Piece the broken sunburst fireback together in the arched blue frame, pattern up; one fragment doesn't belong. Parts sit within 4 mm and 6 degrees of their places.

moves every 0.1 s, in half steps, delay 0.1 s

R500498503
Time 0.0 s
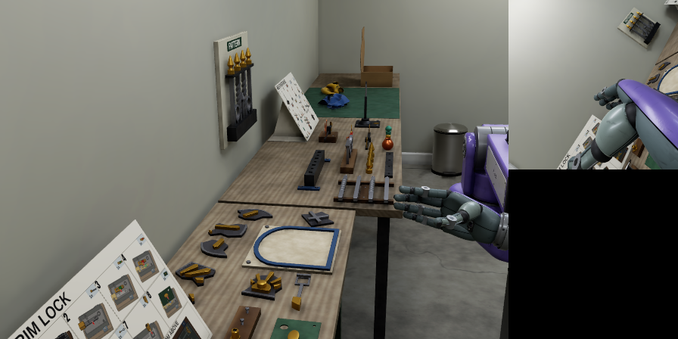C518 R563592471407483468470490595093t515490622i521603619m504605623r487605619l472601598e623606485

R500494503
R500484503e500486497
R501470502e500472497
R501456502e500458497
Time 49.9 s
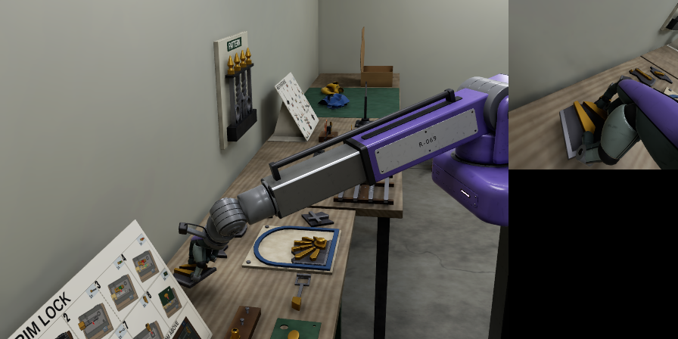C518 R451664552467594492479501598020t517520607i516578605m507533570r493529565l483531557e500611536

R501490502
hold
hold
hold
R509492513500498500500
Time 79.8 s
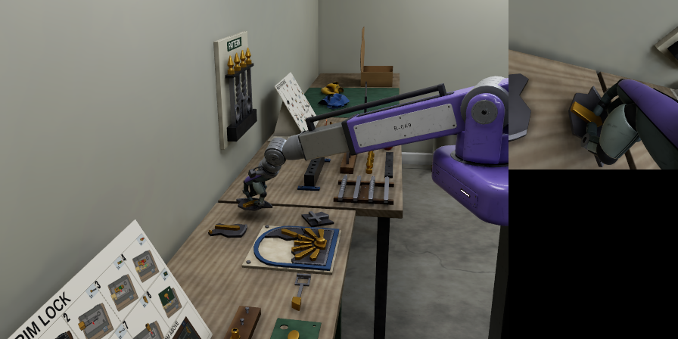C518 R489667667500600500442500581000t518534605i519560603m507532570r492529564l483531556e529608635

R502482499
R502488499
hold
hold
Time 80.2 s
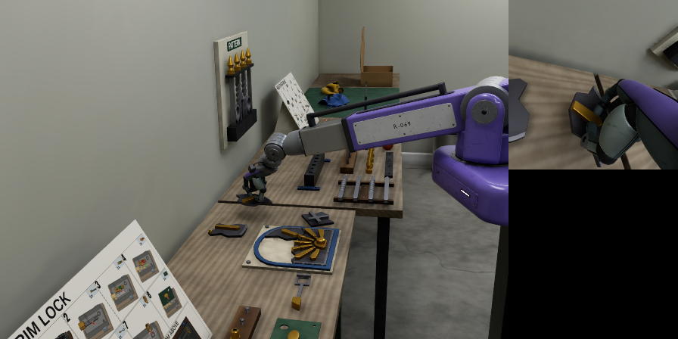C518 R489664667500600500442500581000t518534605i519560603m507532570r492529564l483531556e529606634

hold
R501492492500494500500
R505488482500486500500
R508484465500470500500
R511486453497454500500
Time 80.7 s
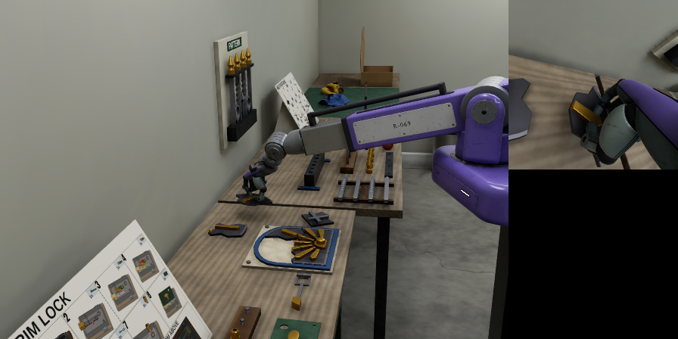C518 R489663665500600500437501578000t518534605i519560603m507532570r492529564l483531556e531605633

R511486443497442500500
R512488440497434500500
R512488438500430500500
R512490438498430501500
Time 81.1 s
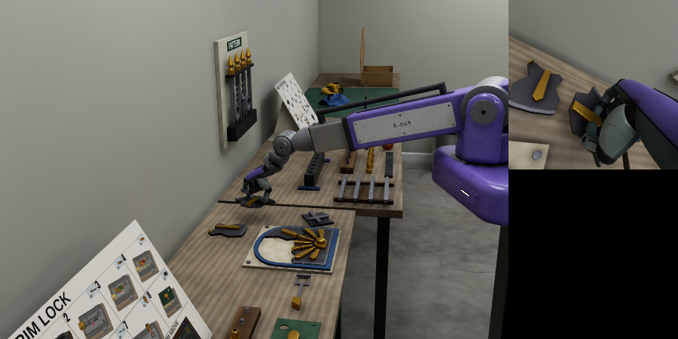C518 R491661654502600499412502548000t518534605i519560603m507532570r492529564l483531556e538603632

R514492436497430500500
R513494435497428500500
R511494436499428498500
R511494436499430498500
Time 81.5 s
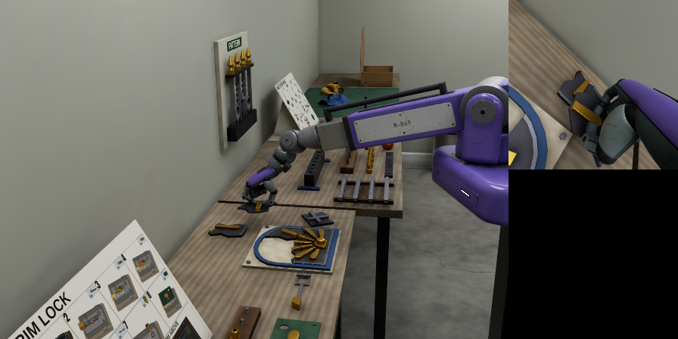C518 R494661642503600500400503504000t518534605i519560603m507532570r492529564l483531556e541602632

R512494438498430497500
R512496438499428498500
R511496436499428498500
R511496436499428498500
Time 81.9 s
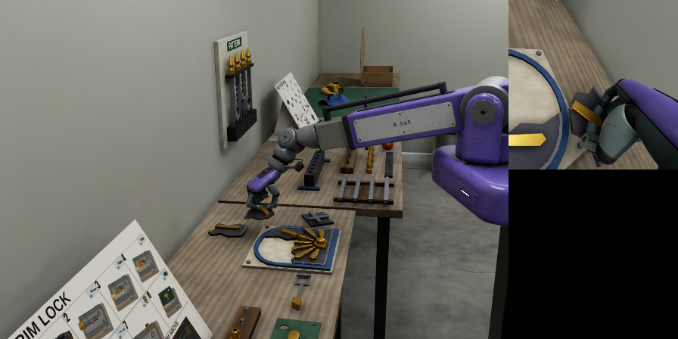C518 R496660630504600502409504459000t518534605i519560603m507532570r492529564l483531556e538602631

R513498435498430497500
R512498438499430498500
R514500436499430498500
R514500436499428498500
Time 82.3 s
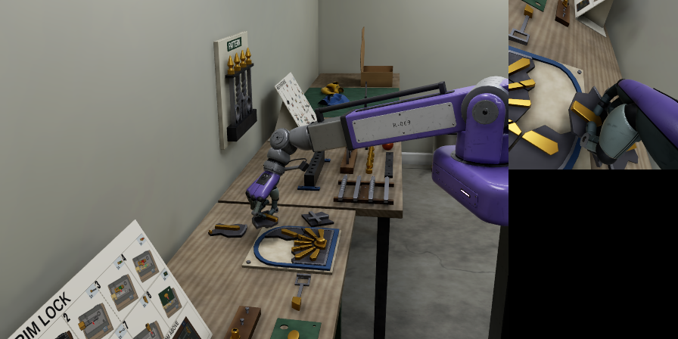C518 R498661618503600504437506422000t518534605i519560603m507532570r492529564l483531556e532602628

R513504435500430497500
R511504436500430497500
R513508435500430497500t502518487i503486492
R514510436500430500500
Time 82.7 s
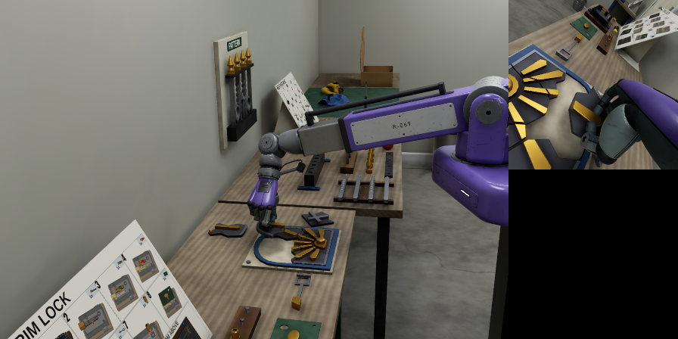C518 R500662607502600507473507404000t518534605i519560604m507532570r492529564l483531556e525603622

R514514439500436500500
R512518448500446500500
R508520463500464497500
R506518477499480498500
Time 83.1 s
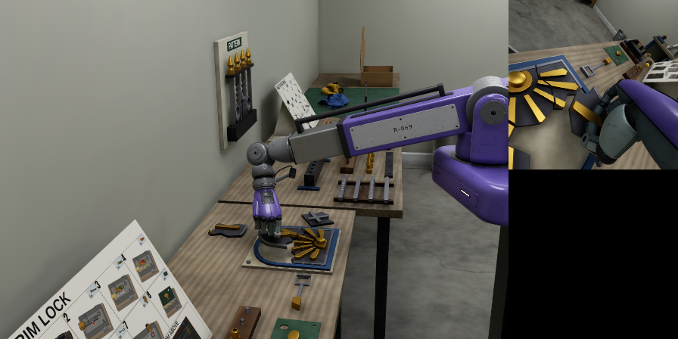C518 R503666595499600508519508402000t518534605i519561604m507532570r492529564l483531556e517607610

R505510489499492498500
hold
R503496500500500500500
hold
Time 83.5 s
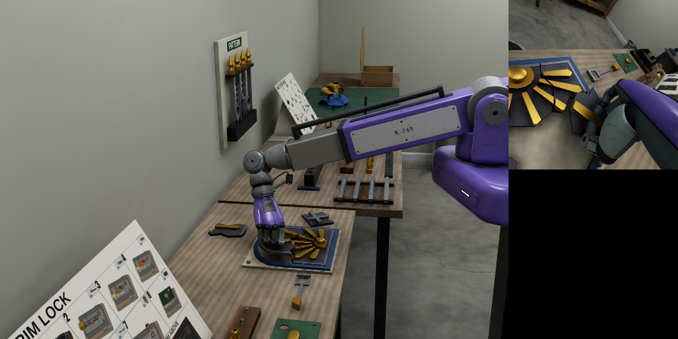C518 R503668593499600508524508403000t518534605i519561604m507532570r492529564l483531556e516609608

hold
R500496500
hold
R501500502500498500500
R502506503
R502512503
R501514502
R503512500
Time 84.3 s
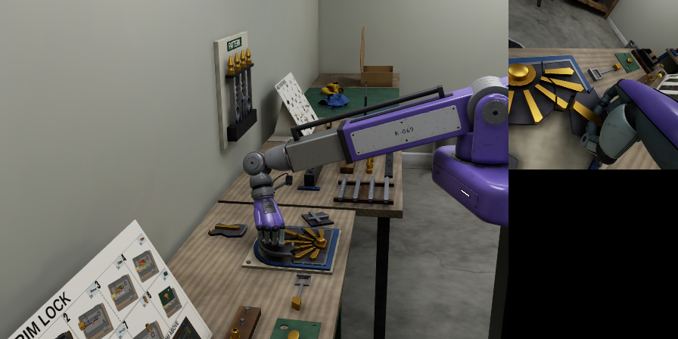C518 R503670593499600508525508404000t518534605i519561604m507532570r492529564l483531556e516611608

R504510502
R504508502
R503510500
R500508500
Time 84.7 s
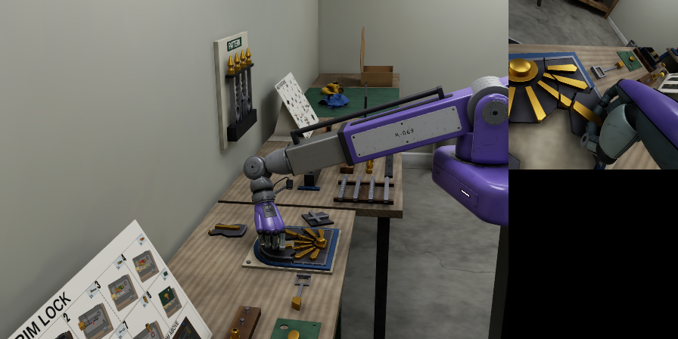C518 R503673593499600508525508404000t518534605i519561604m507532570r492529564l483531556e516613609

R500506500
R499500498
R498498497
hold
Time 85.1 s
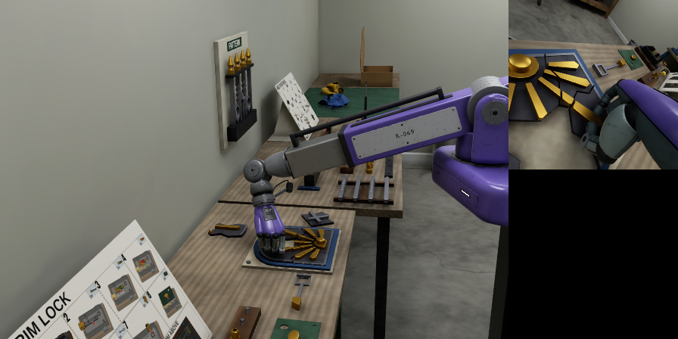C518 R503675593499600508525508404000t518534605i519561604m507532570r492529564l483531556e516614608

R499500498t501514490i502489494r500500499
Rt500505497i501496498l500500501
Rt500499500i500501500r499500500l499500500
Rr499500500l501500500
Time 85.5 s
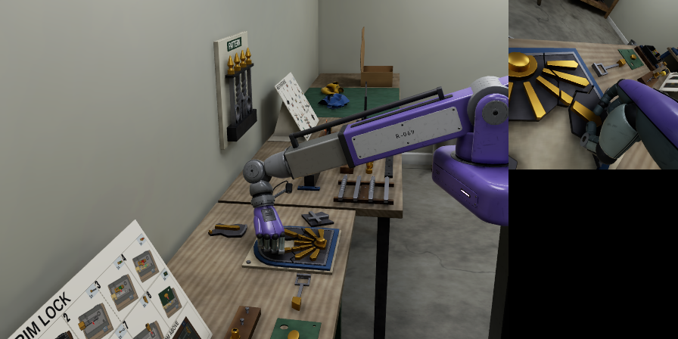C518 R503675593499600508525508404000t518534605i519562604m507533570r492529564l482531556e516614608

Rt500499500i500501500r500500499l501500500
Rt500499499r501500500l501500500
Rt500497499i500503500
Rt499494499i499505501m500500505r500500503l500500502
Ri499505501m500501510l500500508
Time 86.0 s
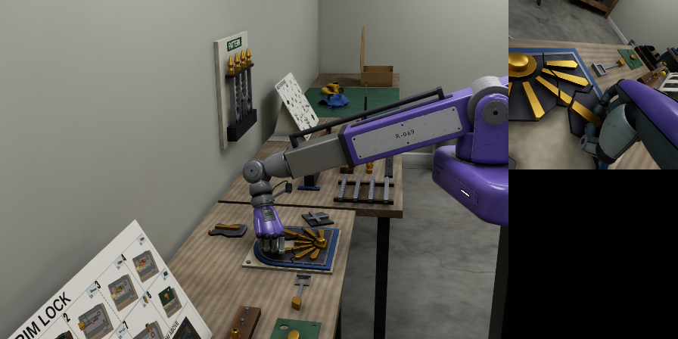C518 R503675593499600508525508404004t518530604i518565604m507532571r492529565l483531556e515614608

Rt499498500m500501511r499501509l500499509
Rl500501509
Ri499502501m500501505l500501504
R503498500r500501503l500501502
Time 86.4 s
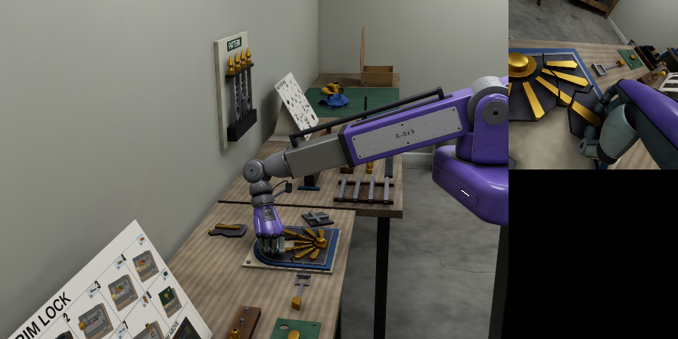C518 R503675593499600508525508404008t518528605i518567605m507533581r492530574l482531566e515614608

Ri499502501m500501503r500501503l500501502
Rm500501503
R500498500r500501502l500501504
Rm500501502
Rm500501502
Rm499502501
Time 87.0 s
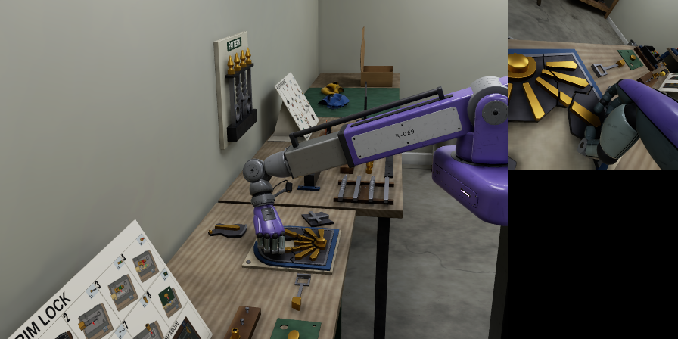C518 R503674593499600508525508404009t517528604i517569605m507535586r492531578l482532570e516614608

Rm499501501l500500501
R501498502
R500494500i500499500
R500490500
R500486500
R501482502
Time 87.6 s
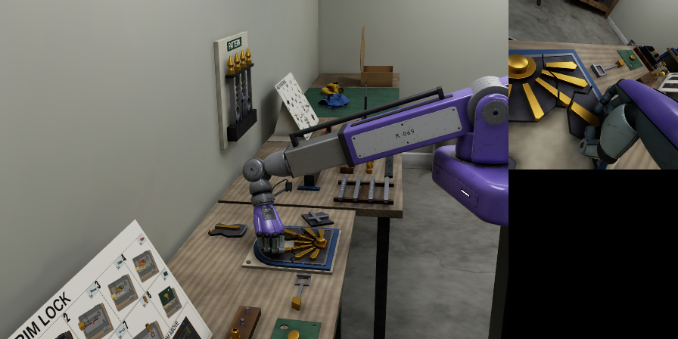C518 R503674593499600508525508404009t517528604i517568606m506536587r492531578l482532570e515613608

R501476502
R496464508500502503500t500497500i500503500
R484446523499506506500
R470436548498512511500
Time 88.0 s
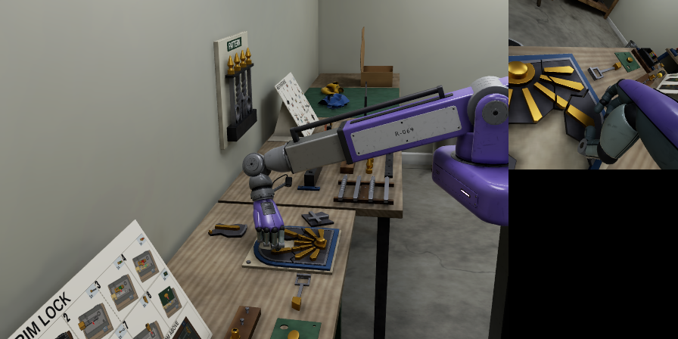C518 R502668593498600507524508403011t517526604i517569606m506536587r492531578l482532570e516607610

R456442570497518517500
R443458586498524518500
R436474594498528518500
R432488599498530514500t500502499i500498499
